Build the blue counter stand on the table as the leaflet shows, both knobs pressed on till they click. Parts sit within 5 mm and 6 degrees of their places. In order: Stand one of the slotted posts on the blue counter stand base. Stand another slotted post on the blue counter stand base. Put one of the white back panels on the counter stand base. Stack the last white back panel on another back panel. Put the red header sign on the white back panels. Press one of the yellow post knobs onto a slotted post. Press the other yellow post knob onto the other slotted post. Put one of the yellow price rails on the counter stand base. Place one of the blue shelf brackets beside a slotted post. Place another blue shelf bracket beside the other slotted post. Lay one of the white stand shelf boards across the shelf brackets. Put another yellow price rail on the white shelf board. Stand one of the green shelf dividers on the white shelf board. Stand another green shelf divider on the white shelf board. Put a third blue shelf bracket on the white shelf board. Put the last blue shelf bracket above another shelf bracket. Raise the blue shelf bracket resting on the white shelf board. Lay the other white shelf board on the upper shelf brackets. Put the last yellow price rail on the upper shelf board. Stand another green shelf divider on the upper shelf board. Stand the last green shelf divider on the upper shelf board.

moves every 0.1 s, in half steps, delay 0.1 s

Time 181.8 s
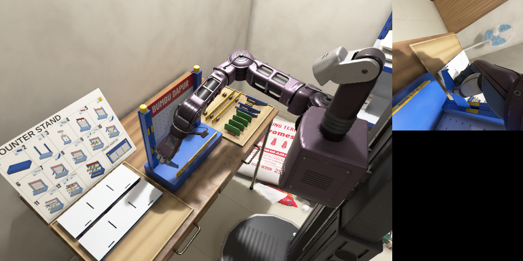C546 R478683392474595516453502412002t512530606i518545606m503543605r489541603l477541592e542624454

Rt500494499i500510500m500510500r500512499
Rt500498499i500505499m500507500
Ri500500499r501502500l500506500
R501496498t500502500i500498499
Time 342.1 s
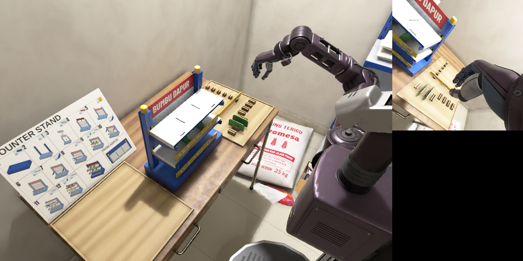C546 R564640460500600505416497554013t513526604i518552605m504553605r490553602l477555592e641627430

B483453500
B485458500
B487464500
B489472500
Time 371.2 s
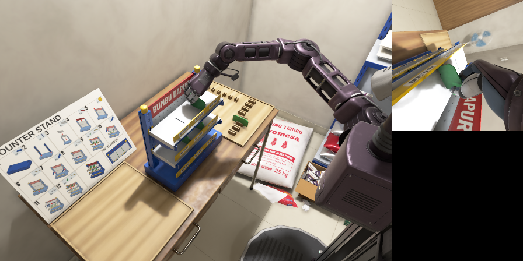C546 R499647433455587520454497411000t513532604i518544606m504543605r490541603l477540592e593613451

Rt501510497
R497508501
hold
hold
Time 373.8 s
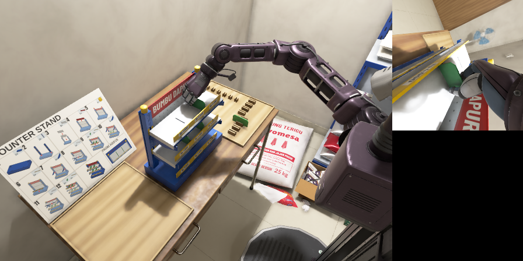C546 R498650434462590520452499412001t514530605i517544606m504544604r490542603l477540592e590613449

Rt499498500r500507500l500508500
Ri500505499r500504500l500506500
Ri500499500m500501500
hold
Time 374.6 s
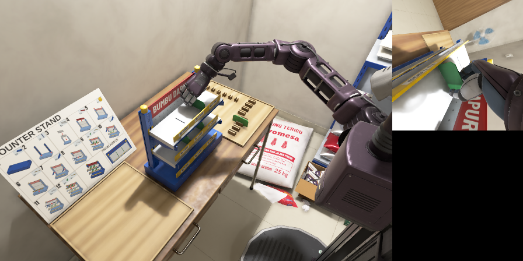C546 R498649434462590520452499412014t513526605i517553605m504552605r490553602l476555592e590613449

R501466498
R501466498
R502474496e499482493
R500484496
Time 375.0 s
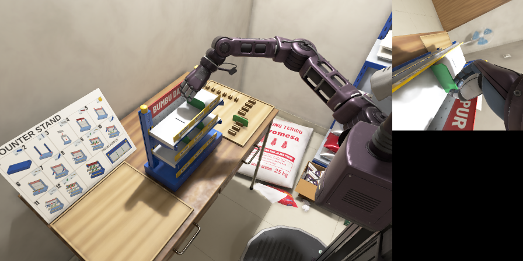C546 R498643434462590520452499412014t513526605i517553605m504552605r490553602l476555592e589611448

R500490496
hold
hold
hold
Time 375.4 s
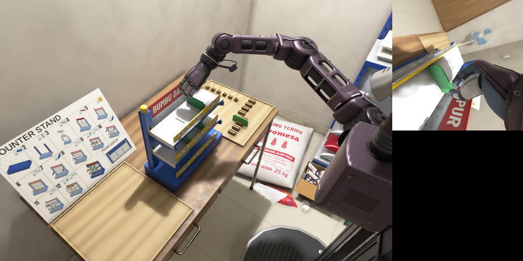C546 R498641434462590520452499412014t513526605i517553605m504552605r490553602l476555592e589609448

hold
R513486499
R529474504503500499500
R546472519
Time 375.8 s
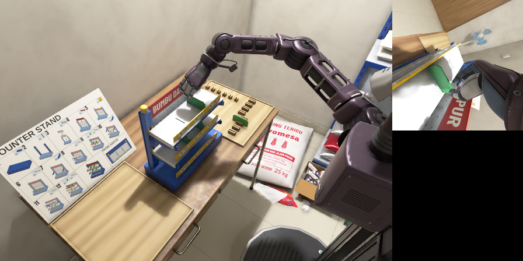C546 R499640434462590520452499412014t513526605i517553605m504552605r490553602l476555592e590608448

R558484537503502497500
R569504557505502498500
R573522568e571516532
R574536570503500499500e572524530
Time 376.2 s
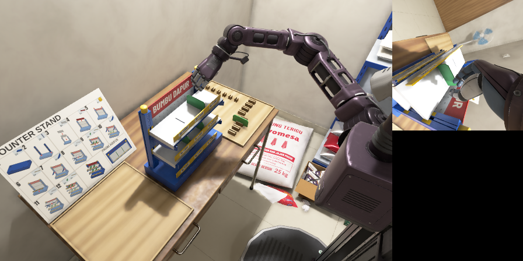C546 R510637442463590523451502413014t513526605i517553605m504552605r490553602l476555592e600608452

R573546568503498499500e567530526
R571556563e564536522
R566562558503500499500
R564568553503500499500
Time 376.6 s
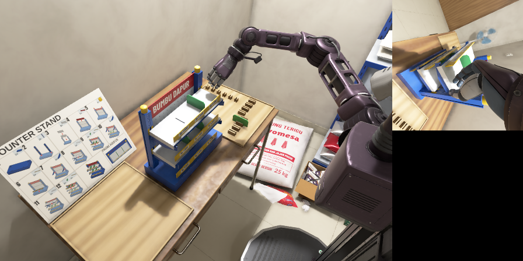C546 R525647456463590524452503412014t513526605i517553605m504552605r490553602l476555592e614614458

R565574547503500499500
R561580541503500499500
R559586535503498499500
R555592529503498499500e543532502
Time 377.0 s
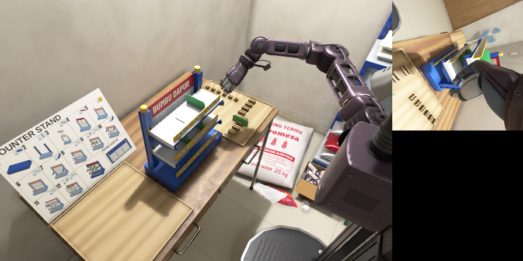C546 R538662467463590525452505412014t513526605i517553605m504552605r490553602l476555592e626622461

R550596520503500499500
R543596513503500499500
R536594508503500499500
R523578502
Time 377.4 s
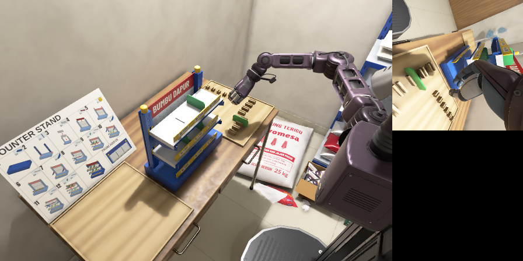C546 R548681472463589526453506412014t513526605i517553605m504552605r490553602l476555592e634629461

R512562499
R503538497
R501522498
R499510497
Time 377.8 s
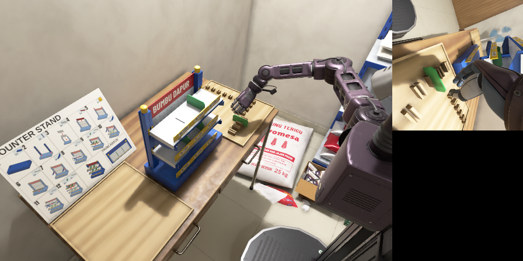C546 R551695473463589527453507412014t513526605i517553605m504552605r490553602l476555592e635634461

R499506497
hold
hold
hold
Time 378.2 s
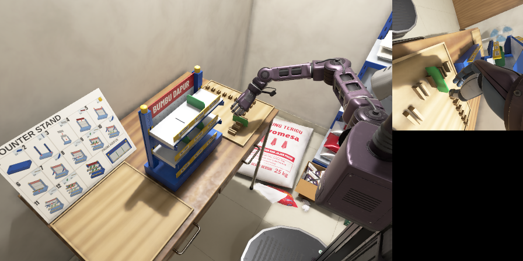C546 R551697473463589527453507412014t513526605i517553605m504552605r490553602l476555592e635635461

R501514498
R501530498
R501536498501498498500
R501532498e491506500
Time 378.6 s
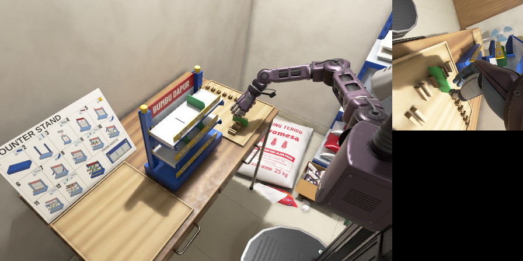C546 R551700473463589527453507412014t513526605i517553605m504552605r490553602l476555592e634636461

R499528497502500501500
R499522497
R501516498
R501510498
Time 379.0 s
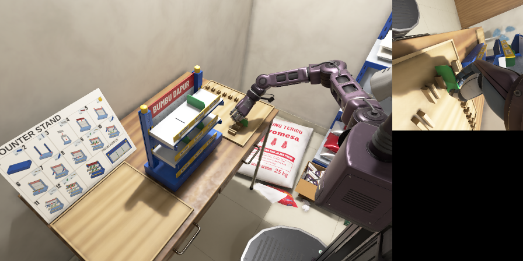C546 R551706473463589527453508412014t513526605i517553605m504552605r490553602l476555592e633638461

hold
hold
hold
Rt500505500i500496500m500495500r500494500l500493499
hold
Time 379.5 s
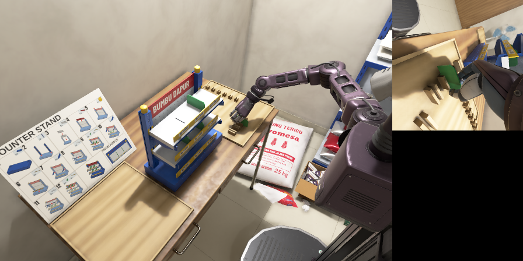C546 R551707473463589527453508412014t513526605i517552605m504552605r490553602l476555592e632638461

Rt500505500i500496500m500495500r500494500l501494500
Rt499505500i500496500m500495500r500494500l501495500
Rt499505500i500496500m500495500r500494500l500495500
Rt500501500i500495500m500495500l500496500
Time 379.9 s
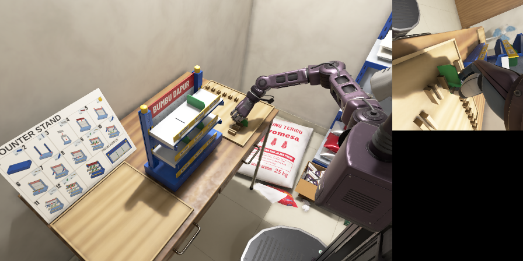C546 R551707473463589527453508412002t513531605i517548605m504546605r489545603l477546592e632638461

Ri500495500
Rt500506498i500499499m500499499r500497499l500497500
Rt500510497i500499499
Rr500498500
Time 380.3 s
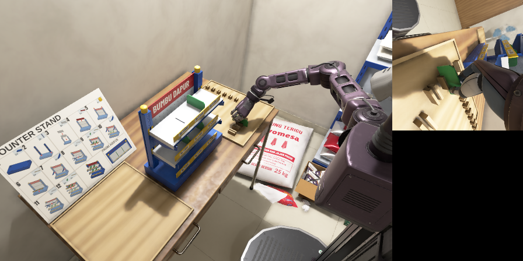C546 R551707472463589527453508412000t513531605i517544606m504543606r489541602l477543592e632638461

Rt500510497i500497499m500498499l501498500
Rt501511497i500496499m500497499r501498499
R499494497t501513496i500494498m500496499r501496498
R499486497
R499472497r500497498
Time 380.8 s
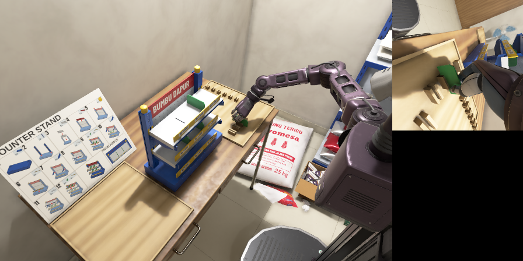C546 R551707473463589527453508412000t513533605i517546606m503544606r489541603l477540592e632638461

R500460496t500512496m500497498
R499442493t500509497i500496499r501498499
R496422489m500498499r501499500
R493404481i500495498
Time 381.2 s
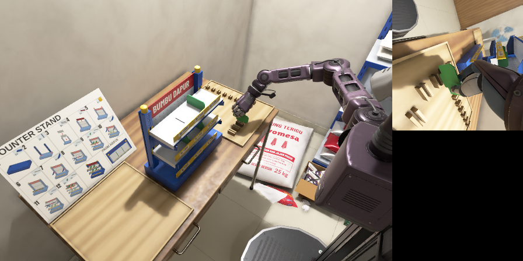C546 R551697472463589527453508412000t513533605i518546606m503543605r490540602l477540592e634635461

R487392475502500501500e512460497
R481386469504500502500e505456498
R475388467
R471394463504498502500
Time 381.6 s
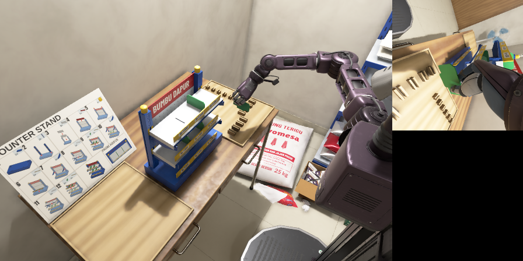C546 R548675467463588529453509412000t513533605i518546606m503543606r490541602l477540592e637628460

R463394459504498502500
R456400456505500502500
R451404454505500502500e456452495
R444410449505498502500
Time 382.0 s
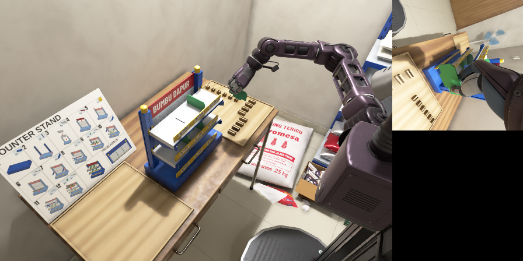C546 R540654459461587531453511412000t513533605i518546606m503543606r490541602l477540592e632621460

R437416445505498502500
R430426442506500505500
R424432439506500505500
R417442436508498506500e423452472
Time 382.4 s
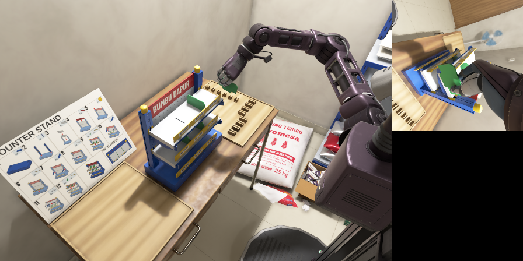C546 R527638449459585535453513413000t513533605i518546606m503543606r490541602l477540592e620611458

R412454432508498506500e419454466
R409468430508498506500t499511496i499494497m501497498r500498499e417462460
R409482430508500506500t499512496i499493497
R409496428508500506500
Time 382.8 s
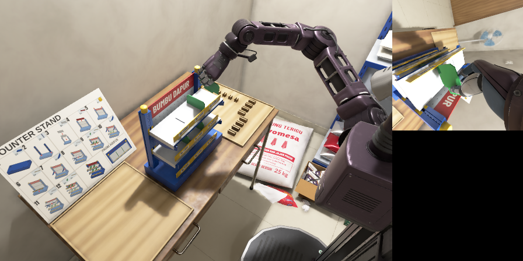C546 R509629435456581539454517413000t513533605i518546605m504543605r490540602l477540592e603602451

R410510427507498508500
R415526426507498508500e423500452
R426538430507498508500e435504455
R450542445506498507500e455508469
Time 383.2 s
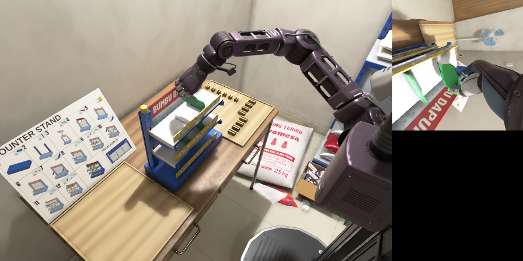C546 R491632421453577543454519414000t513533605i518546605m504543605r489540602l477540592e586600441

R475540462505498504500
R491530481
R500520491t499509497i499495498m500498499
R502512496
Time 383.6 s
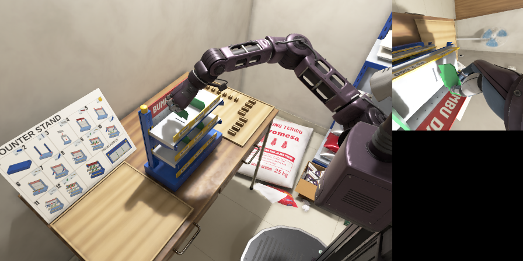C546 R486640415451575544454521414000t513533605i518546605m504543605r489540602l477540592e579601437

R501508498
hold
hold
hold
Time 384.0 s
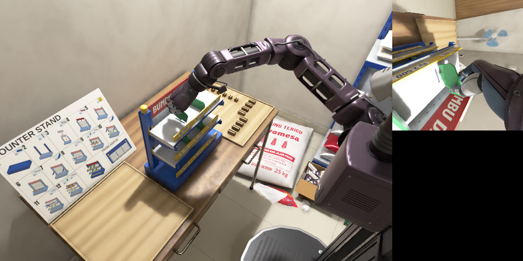C546 R486641415451575544454521414000t513533605i517546605m504543605r489540602l477540592e579602437

R503502499505496494500
R503508499508492488500
R501510498507492490500
R499510497
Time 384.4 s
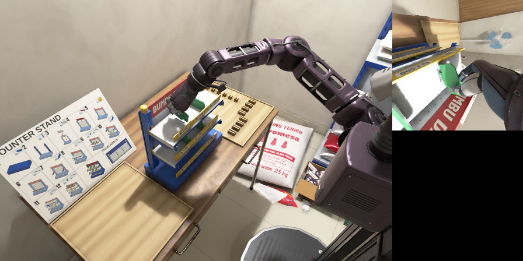C546 R486642415453576545458525413000t513533605i517546605m504543605r489540602l477540592e578603436

R501510498501500498500
R501508498
R500506496
R499502493
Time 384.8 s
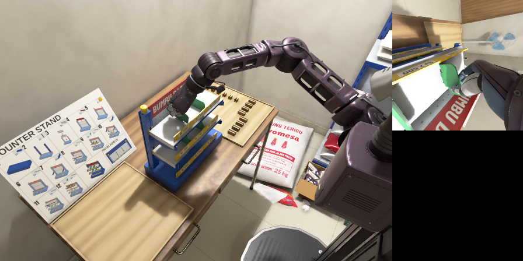C546 R486644415453576545459526413000t513533605i517546605m504543605r489540602l477540592e577604436

R497502492
R497502492
R497502492
R497502492
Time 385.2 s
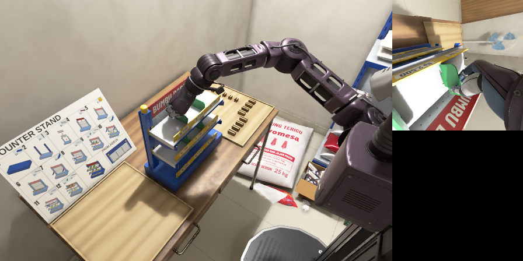C546 R485645414454576545459527413000t513533605i517546605m504544605r489540602l477540592e576604435

R499502493
R502502496499500497500
R504500500495500496500
R506500501492502494500
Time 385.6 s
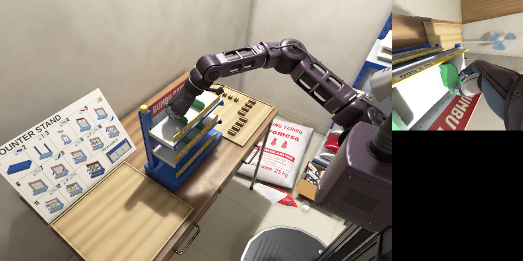C546 R485646414454577545459527413000t513533605i517546605m504544605r489541602l477540592e575605435

R506500501
hold
hold
hold
R505500498493500501500
